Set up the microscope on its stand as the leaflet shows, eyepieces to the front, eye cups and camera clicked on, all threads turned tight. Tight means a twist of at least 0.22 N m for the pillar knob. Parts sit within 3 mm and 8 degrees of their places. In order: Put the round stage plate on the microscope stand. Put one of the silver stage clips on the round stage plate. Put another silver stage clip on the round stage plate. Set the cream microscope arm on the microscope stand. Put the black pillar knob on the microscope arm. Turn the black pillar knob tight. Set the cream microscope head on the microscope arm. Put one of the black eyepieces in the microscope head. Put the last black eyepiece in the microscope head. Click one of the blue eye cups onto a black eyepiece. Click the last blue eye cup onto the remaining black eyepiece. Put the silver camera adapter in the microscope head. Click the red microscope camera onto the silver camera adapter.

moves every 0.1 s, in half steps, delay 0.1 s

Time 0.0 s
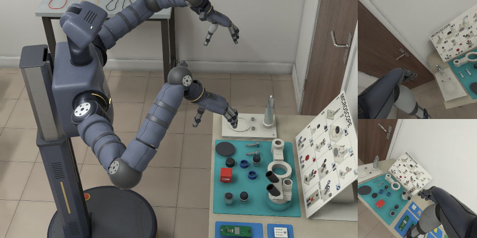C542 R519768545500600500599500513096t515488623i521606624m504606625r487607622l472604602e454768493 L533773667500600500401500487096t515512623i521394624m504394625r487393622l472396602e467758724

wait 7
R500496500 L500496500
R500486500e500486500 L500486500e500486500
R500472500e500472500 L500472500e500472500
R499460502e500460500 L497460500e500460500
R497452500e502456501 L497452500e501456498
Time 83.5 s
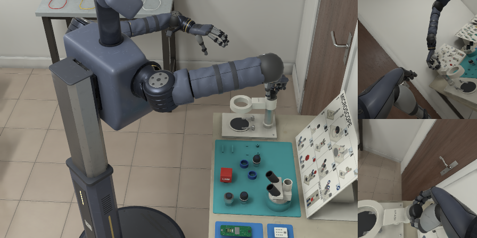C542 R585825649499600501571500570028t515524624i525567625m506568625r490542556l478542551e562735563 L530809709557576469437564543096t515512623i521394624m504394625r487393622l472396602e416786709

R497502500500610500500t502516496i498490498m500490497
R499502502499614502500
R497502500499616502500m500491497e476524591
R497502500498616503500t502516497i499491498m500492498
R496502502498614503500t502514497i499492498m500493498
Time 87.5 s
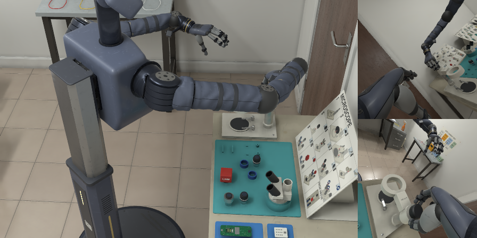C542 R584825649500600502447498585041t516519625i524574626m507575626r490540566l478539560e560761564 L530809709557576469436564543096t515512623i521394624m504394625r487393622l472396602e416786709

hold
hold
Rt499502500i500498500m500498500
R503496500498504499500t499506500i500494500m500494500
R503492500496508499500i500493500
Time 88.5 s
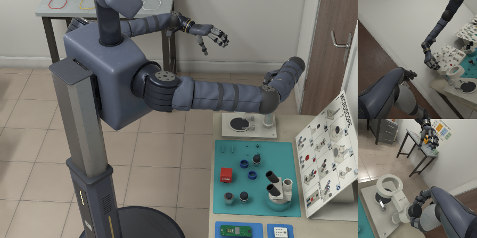C542 R585824649501600499473501596028t514525624i524569625m506568624r490540564l479540558e562756556 L530809709557576469437565543096t515512623i521394624m504394625r487393622l472396602e416787709

R499496502502564501500t504529490i498485495m500489496r500500497l501500498e507422485
R499496502502556501500t504526492i498486496m500490497l500500498
R499496502500552500500r500500497l500500498
R499496502500552500500t505527491i498486496m499489496l500500498
R499496502500554500500t505525492i498487497m500491497r500501497l500501498e498474512
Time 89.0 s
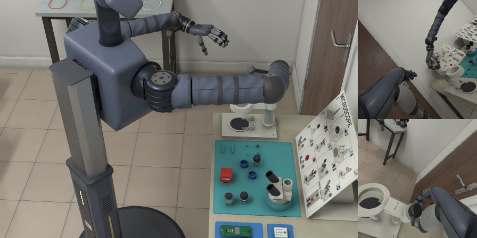C542 R585824649501600499523501597027t514525624i524568625m506568624r490540560l479540555e563743555 L530809709557576469437565543096t515512623i521394624m504394625r487393622l472396602e416787709

R499496502500554500500t504522493i499488497m500492497l500501498
R499496502500554500500t504518495i499490497m500494498r500501498l500501498
R499498502500568500500t504519495i499489497r500501498
R499498502501588498500t504517495i498490497l500501499
R499496502501600498500m500494498r499501499e495514555
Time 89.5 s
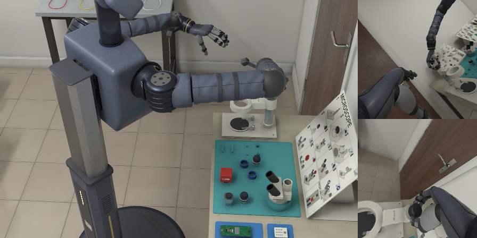C542 R585824649500600499568501573028t514525624i524568625m506568625r490541557l478541552e562741558 L530809709557576469437564543096t515512623i521394624m504394625r487393622l472396602e416787709

R500496503500604500500
R500496503500606500500t503519495r499502500e484512584
R499496502498606499500t504522494i499489497m500493497
R500496503498606499500t504523493i499488497m500492497
R502496501500606500500e468528589
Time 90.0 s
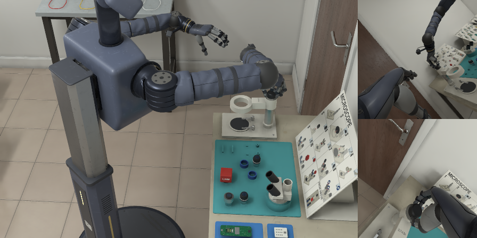C542 R585824649500600500598500480028t513525624i524568625m506568625r489543556l478542551e558747581 L530809709557576469437565543096t515512623i521394624m504394625r487393622l472396602e416786709

R500496500500606500500t506523493
R500496500499606502500
R500496500499580502500t507522494i498490497
R500496500499538502500t507521494m500493497
R498496499t507520494
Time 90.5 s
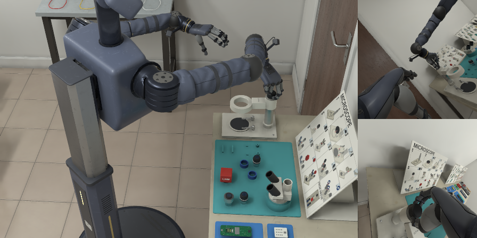C542 R585824649501600500555500416028t512525624i524568625m506568625r489543556l478542551e551753596 L530809709557576469437565543096t515512623i521394624m504394625r487393622l472396602e416787709

Rt506519495
R500496500t505518495m500493498
R500496500499500502500t502509498i500495499m500497499
R500496500499496502500t499500500i500501500m500501500
R500496500499486502500t500498500i500502500m500502500e506488489
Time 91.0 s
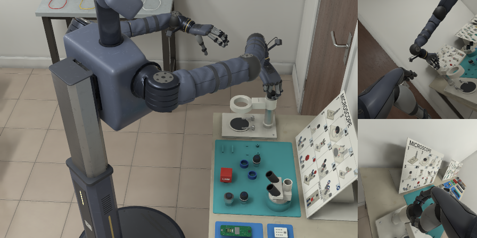C542 R585824649501600500552499414028t514525624i523569625m506569625r489543556l478542551e550754597 L530809709557576469437565543096t515512623i521394624m504394625r487393622l472396602e416787709

R500496500500478500500t500497500i500502500m500503500
R498500499500454503500t500497500i500503500m500503500
R500502497499424502500t500497500m500503500
R500500497499404502500e537466427
R500500497499398502500t501498500i500501500r500498503l501498502
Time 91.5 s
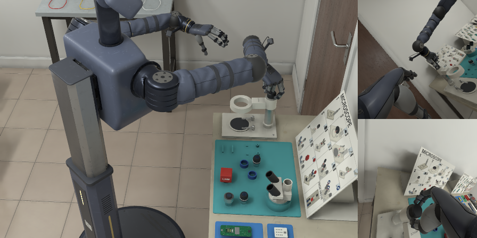C542 R585824649501600500578499438037t513521624i524573625m506573625r489543556l478542551e554750589 L530809709557576469437565542096t515512623i521394624m504394625r487393622l472396602e416787709

R498500499499398502500r500499503l501497503
R498500499502398501500t501499500r500498506l500498505e526478416
R498500499502398501500t501500500r500499503
R500500497502398501500r500500502l500500502e514486422
R501502498500402500500r500500502l501500502
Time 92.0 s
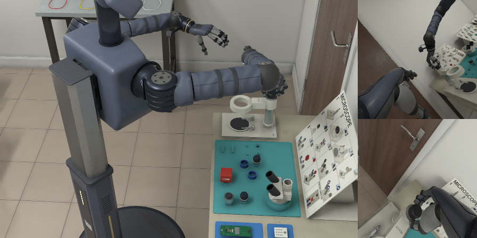C542 R584824649500600499593500536040t514519624i524574625m506574625r490541562l478539556e562742564 L530809709557576469437565543096t515512623i521394624m504394625r487393622l472396602e416786708

R500500500502410501500e504482453 Le502500501
R500500500500420503500r500500502l501500502e500472477
R503498500502434501500r500500502l500500502
R504498501502446501500
R504498501500452500500
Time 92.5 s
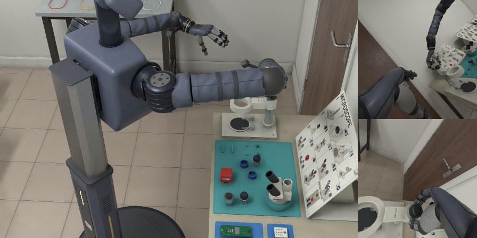C542 R584824649500600499545501589039t515519624i524574625m506574625r490541565l478539559e562738557 L530809709557576469437565543096t515512623i521394624m504394625r487393622l472396602e416787709

R503498502500452500500r500499501e502538484
R500500500500448500500e502570478
R501502496500442500500e498578483
R501500498500440500500e494574501
R502498501500432500500e490570523
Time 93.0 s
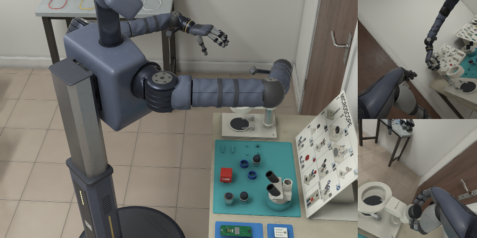C542 R585824649500600499504501600039t515519624i524574625m506574625r490540566l478539559e562749554 L530809709557576469437564543096t515512623i521394624m504394625r487393622l472396602e416787709

R499502502500418500500e484568549
R499500502502422501500
R497500500502454501500
R500498500500484500500
hold
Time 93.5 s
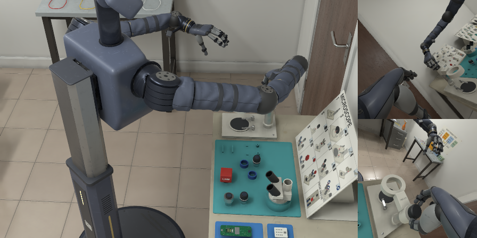C542 R585824649500600500448500585039t515519624i524574625m506574625r490540566l478539559e560762564 L530809709557576469436565542096t515512623i521394624m504394625r487393622l472396602e416786709

hold
R500500500500504497500t500505500i500495500m500495500
R500500500500510497500
R498500499501518498500i500495500
R498500499500528500500t501500500i500499500m500501500
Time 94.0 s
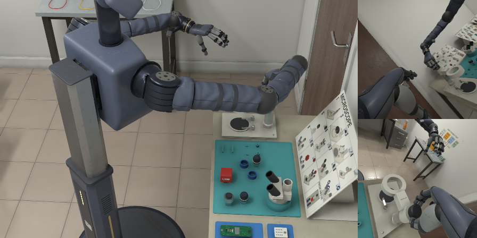C542 R585824649501600500449501586033t515522624i524570626m506571625r490540566l478539559e560762564 L530809709557576469437565543096t515512623i521394624m504394625r487393622l472396602e416786709

R498500499500548500500t502516497i499493498m500494498r500500499l501500499
R500498500500568500500t504532490i498485496m499486495r500500497l501500497e507478447
R500498500501574498500t504533488i498484495m499485494
R500498500501572498500t503527491i498485496m500486495r500500497l501501497
R499498502503568500500t503528490r500500497l501501497
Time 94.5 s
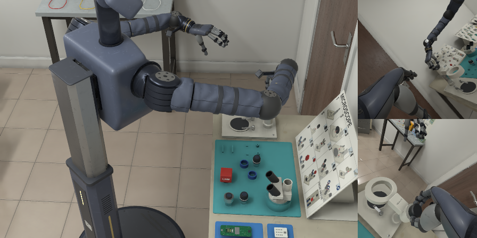C542 R585824648501600499500501600027t515526624i524568625m506569625r490540563l479539557e561757551 L530809709557576469437565543096t515512623i521394624m504394625r487393622l472396602e416786709

R500498500502568501500i498484495m500485495
R500498500502568501500t503523493i499488497m499488496r500500497l500500498
R500498500500570500500t503517495i499491497m499491497l500500498
R500498500500576500500t503512497i499493498m500493498r500501497l500500498
R500498500500588500500l500501498
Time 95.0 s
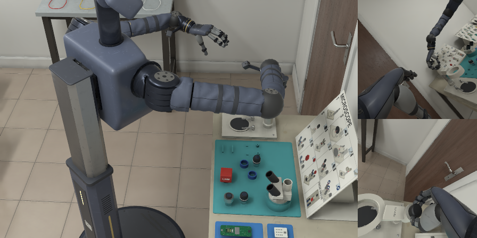C542 R584824649501600499553500585028t514526624i524568625m506569625r490540559l479540553e562755551 L530809709557576469437565543096t515512623i521394624m504394625r487393622l472396602e416786709

R500498500501600498500t503514496i498492498m500492497r500501498
R499498502501604498500t502518496i498490498m499490497r500501498l500501499
R500498500500604500500t502521494i498488497m499489496l500501499e488514583
R500498500500604500500t503523493m500488496r500501499
R500498500498606499500t503522494r500502499
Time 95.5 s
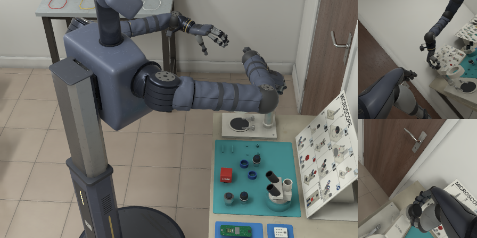C542 R585824649500600501599500514028t514525624i524568625m506569625r490542556l478541551e560761565 L530809709557576469437564543096t515512623i521394624m504394625r487393622l472396602e416786709

R500498500500606500500t503521494i498490497m500490497
R500498500500604500500t503520495e463514595
R500498500499604502500t503518495i499491498m499491497
R498498499499590502500t504517495i499492498
R497498498499550502500t504517496m500492497
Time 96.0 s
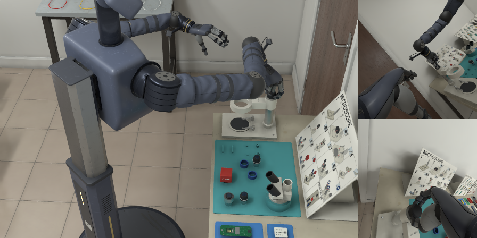C542 R585824649501600501569500427028t513525624i524567625m506569625r490543555l478542551e552765589 L530809709557576469437564543096t515512623i521394624m504394625r487393622l472396602e416786709

R497498498499516502500t504516496
Rt503514497i499493498m500493498
Rt502511497i499494498m500495498
hold
Rt501512497m500494498
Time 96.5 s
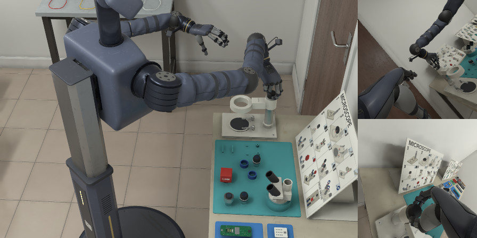C542 R585824649501600500551500414029t515524624i524568625m506568625r490543555l478542551e548766595 L530809709557576469437564543096t515512623i521394624m504394625r487393622l472396602e416786709

R498496499t501515496i499492498m500493497
Rt502519495i498490498m500491497
hold
Rm499491497
hold
Rt501515497i499492498m500493498
R497496500500498500500t500506499i500497499m500497499
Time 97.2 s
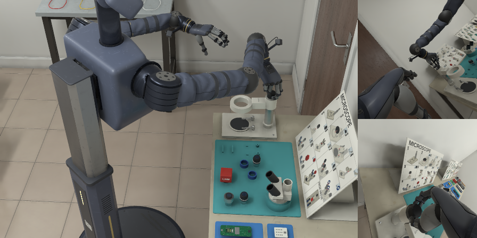C542 R585824649501600500551499414028t515524624i524568626m506568625r490543555l478542551e549766595 L530809709557576469437565543096t515512623i521394624m504394625r487393622l472396602e416786709

R497496500500494500500t500499500i500501500m501501500
R498496499500484500500t500498500i500502500m500502500
R498498499500474500500t500497500i500503500m500503500
R498498499500448500500t500496500i500503500m500504500e526492454
R500500500500418500500t500497500m500503500
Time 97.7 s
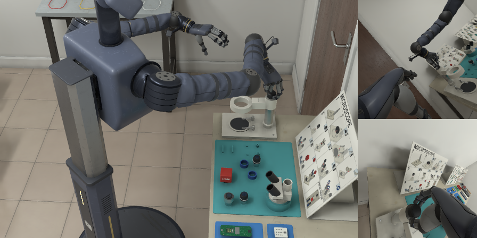C542 R584824649501600500569499428036t516521624i524572626m506572625r490543555l478542551e552765589 L530809709557576469437565543096t515512623i521394624m504394625r487393622l472396602e416786709

R501500498500402500500t500499500
R500502497500398500500i500502500r500499502l500499501e536480409
R500500497500398500500r500498506l501498505
R500500500500396500500r500498504l500499504
R500500500499396502500r500498507l501499506e517482414
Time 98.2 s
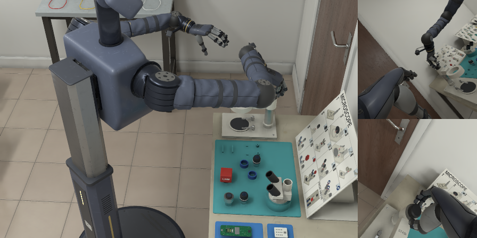C542 R584824649501600499599499512039t516520624i524574626m506574625r490541560l478540554e560761566 L530809709557576469437565543096t515512623i521394624m504394625r487393622l472396602e416786709

R500498500499398502500
R500498500502400501500r500499505l501499504e508478432
R500498500502400501500l500500502
R503498500502412501500e504474470
R504498501502426501500
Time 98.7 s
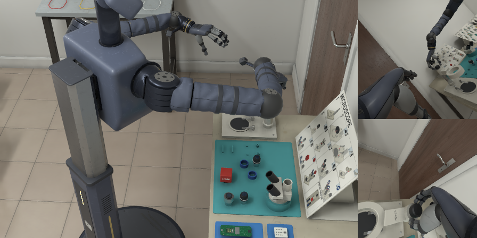C542 R584824648501600499552501585039t516520624i524574626m506574625r490540566l479539559e562755551 L530809709557576469437564543096t515512623i521394624m504394625r487393622l472396602e416786709

R504498501502434501500
R503498502502436501500
R504498501500436500500
R502500501500436500500e494538518
R499500502500430500500e491552534
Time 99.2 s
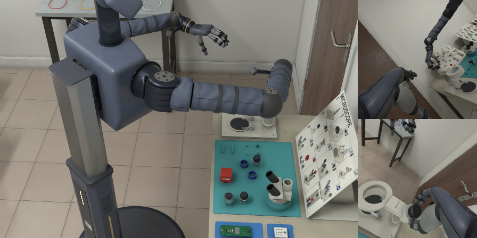C542 R585824649501600499501501600039t516520624i524574626m506574625r490540566l479539560e562756551 L530809709557576469437565543096t515512623i521394624m504394625r487393622l472396602e416786709

R498500499500416500500e488552557
R498500499500418500500
R497500500500450500500
R499500502500482500500
hold
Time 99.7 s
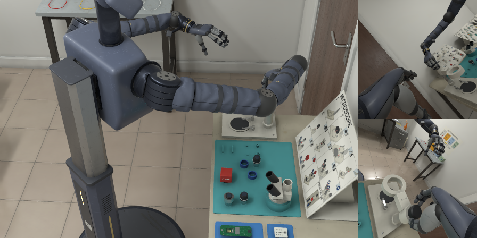C542 R584824649501600500447500585039t516520624i524574626m506574625r490540566l479539560e559765563 L530809709557576469436565542096t515512623i521394624m504394625r487393622l472396602e416786709

hold
R501500498
hold
R503502500
R503502500
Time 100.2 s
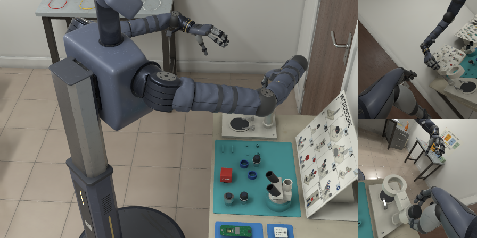C542 R585824649501600500446500584039t516520624i524574626m506574625r490540566l479539560e559765564 L530809709557576469437565543096t515512623i521394624m504394625r487393622l472396602e416786709

hold
hold
R499500502500504500500t499501500i500497500m500498500
R499500502499508502500t499505500i500493500m500495500
R499500502499516502500m500495500
R500500500500528500500t500505500m500495500
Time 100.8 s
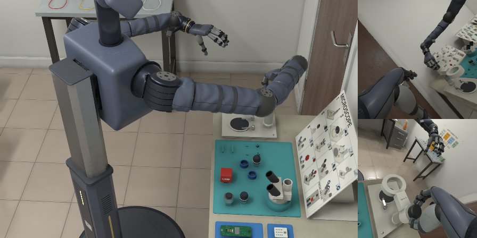C542 R585824649500600500449500586035t515521624i524571626m506572625r490540566l479539560e559765564 L530809709557576469437565543096t515512623i521394624m504394625r487393622l472396602e416786709

R500500500500550500500t501509498i499495498m500497498r500501499l500500499
R498500499500570500500t502520495i498490497m499493497r500500497l500500497e507482439
R498498499501578498500t504526492i498487496m499490496l501500497
R500498500503574500500t504526492i498487496r500500497
R499498502502570501500t505527491i498485496m500488496r500500497l501501498
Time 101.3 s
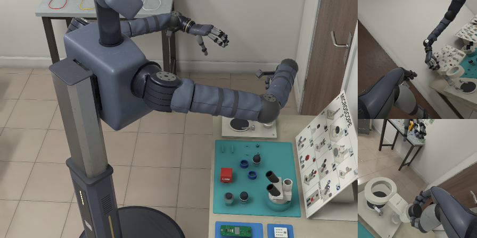C542 R585824649501600499495501600028t513525624i524568625m506568624r490540564l479539557e560762553 L530809709557576469437565543096t515512623i521394624m504394625r487393622l472396602e416786709

R499498502500572500500t505526491m500489496l500500498e500496487
R499498502500574500500t505524492i498486496m500490496r500500497l500500498
R499498502500574500500t504521494i498488497m500491497r500500497l500500498
R499498502500582500500t504518495i498489497m500492498l500501498
R499498502500596500500t504517496i498490497m500493498r499501498l500501498
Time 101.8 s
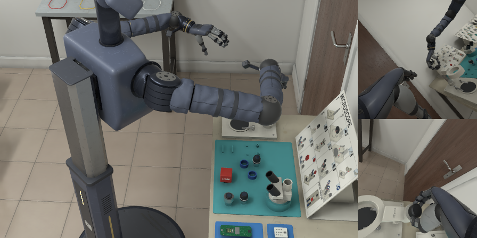C542 R585824649500600500557500582027t514525624i524567625m506568624r491540560l479540554e560762550 L530809709557576469437564543096t515512623i521394624m504394625r487393622l472396602e416786709

R499498502500604500500t504515496i499491497m500494498l500501498e493518566
R499498502498606499500t504513497m500495498r500501498
R499498502498606499500i499492498r500501499l500501499
R499498502497604500500t504516496i498491498m500494498
R499498502497604500500t504519494i498490497m500493497r500502499e472512600
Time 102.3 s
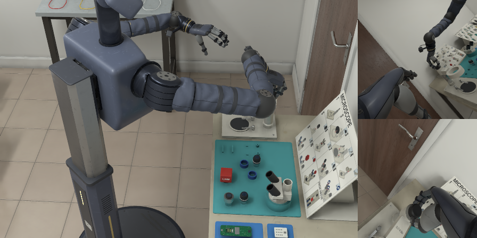C542 R585824649500600501600500496028t514524624i524567625m506568625r490541557l478541551e557768571 L530809709557576469437564543096t515512623i521394624m504394625r487393622l472396602e416786709

R499498502499606502500
R499496502500606500500t504522494i498486497m500490497
R499496502497604500500t505525492i498485496m500488496
R497496500497574500500t506526492
R497498500499534502500t507525493i498487496m500489496
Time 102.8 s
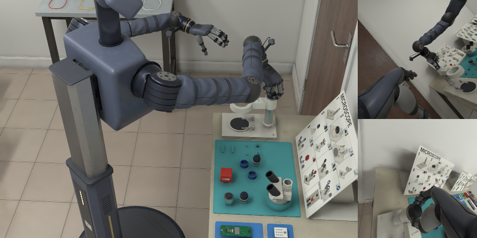C542 R585824649501600500557500418027t512525624i524567625m506568625r490543556l478542551e547770594 L530809709557576469437564543096t515512623i521394624m504394625r487393622l472396602e416786709

Rt507521495i498489497m500491497
Rt506518496i498490497m500492498
Rt505515496i499491497m500494498
R499498502499498502500t502507499i499496499m500497499
R499498502499494502500t499500500i500500501m500500499
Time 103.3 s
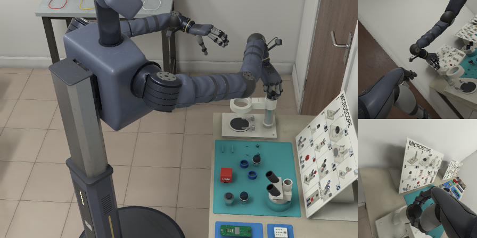C542 R585824649501600500551500414028t514524624i524567625m506568625r490543556l478542551e547770595 L530809709557576469437565543096t515512623i521394624m504394625r487393622l472396602e416786709

R499498502500486503500t499498500i500501500m500501500
R499498502500476503500t500497500i500502500m500502500e515494478
R500500500499450502500t500496499i500503499m500503499
R498500499499420502500t501496500i500506500m500505500r500498502l500499501
R497502498499402502500t501498500i500504500m500505500r500497504l500499503
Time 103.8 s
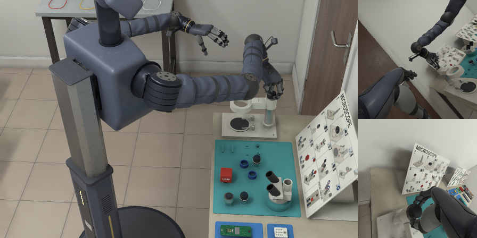C542 R585824649501600500568499427035t513521624i524570626m506571625r490543556l478542551e550770589 L530809709557576469437565543096t515512623i521394624m504394625r487393622l472396602e416786709

R498500496499398502500m500502501r500498506l500499503e538484407
R498500499499398502500t501500500l501498506
R500498500500398503500l500499503
R500500500502398501500r500500502l500500503e520482411
R500500497502398501500r500500502l500500502
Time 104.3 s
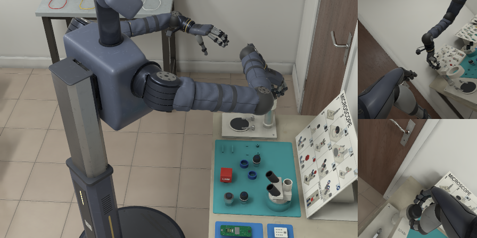C542 R585824649500600499599500510040t514519624i524574626m506575626r490540562l479539557e558767566 L530809709557576469437565543096t515512623i521394624m504394625r487393622l472396602e416786709

R498500499502398501500r500500502
R500500500502400501500r500500502e507474447
R503500500502410501500l501500501
R504496501502422501500e504476485
R504498501502430501500
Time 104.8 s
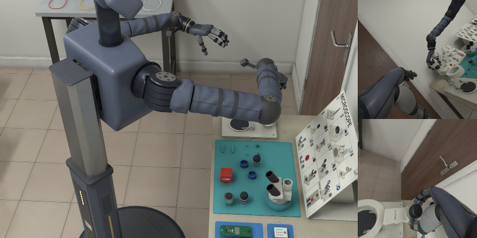C542 R584824649500600499553501585040t514519624i524574626m506575626r490540565l479539559e561761550 L530809709557576469437565543096t515512623i521394624m504394625r487393622l472396602e416787709

R504498501502432501500
R502498501502432501500
R500498500502430501500
R500500500500422500500
R500500500500412500500
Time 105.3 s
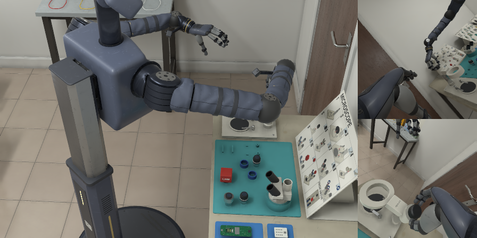C542 R585824649500600500492500600040t514519624i524574626m506575626r490540566l479539559e560762553 L530809709557576469437565543096t515512623i521394624m504394625r487393622l472396602e416786709

R499500502500426500500
R499500502500460500500
hold
hold
hold
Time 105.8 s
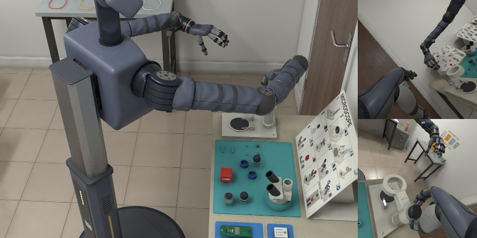C542 R584824649500600500446500584040t514519624i524574626m506575626r490540566l479539559e559765565 L530809709557576469437565543096t515512623i521394624m504394625r487393622l472396602e416786709

hold
R500500503500504500500t501504501i500494500m500495500
R500500503500510500500
R500500500500518500500t500505500i500494499m500494499
R498500499500528500500t500504499i499497499m500498499
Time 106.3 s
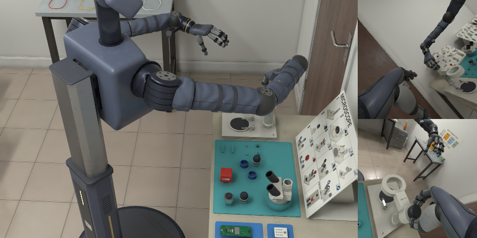C542 R585824649500600500449500586034t515521625i524570626m506571626r490540566l479539559e559765564 L530809709557576469437565543096t515512623i521394624m504394625r487393622l472396602e416786709

R498500499500550500500t502516496i499493498m500494498r500500498l500500498
R500500500500570500500t504527491i498487496m500489496r500500497
R497500500501576498500t505535487i498482494m500486494l500500497
R497498500501574498500t505532489r500500497
R497498500502572501500m499486495r500500497l501501498
